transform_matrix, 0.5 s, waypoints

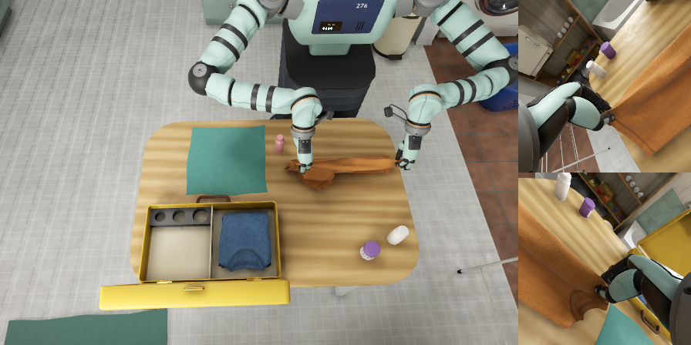R 486 -138 108, -14 0 -99, 99 -1 -14, 0, tips 14 35 103, 17 48 105, 5 47 105. L 483 150 109, -14 0 -99, -99 1 14, 0, tips 14 -35 103, 17 -47 105, 3 -47 104. Base. Camera 960 -288 981, -46 2 -89, 3 100 1
right matrix: 0.009 0.990 -0.142 0.486 1.000 -0.009 0.002 -0.138 0.001 -0.142 -0.990 0.108; gripper: 0.000; thumb: 0.014 0.035 0.103; index: 0.017 0.048 0.105; middle: 0.005 0.047 0.105
left matrix: -0.008 -0.990 -0.143 0.483 -1.000 0.008 0.002 0.150 0.000 0.143 -0.990 0.109; gripper: 0.000; thumb: 0.014 -0.035 0.103; index: 0.017 -0.047 0.105; middle: 0.003 -0.047 0.104
base: 0.000 0.000 0.000

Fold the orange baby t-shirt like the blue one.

right matrix: 0.009 0.974 -0.226 0.511 1.000 -0.009 0.001 -0.138 -0.002 -0.226 -0.974 0.081; thumb: 0.018 0.067 0.083; index: 0.016 0.022 0.091; middle: 0.004 0.036 0.098
left matrix: -0.010 -0.975 -0.223 0.508 -1.000 0.009 0.004 0.150 -0.002 0.223 -0.975 0.081; thumb: 0.018 -0.068 0.082; index: 0.016 -0.023 0.092; middle: 0.004 -0.036 0.099
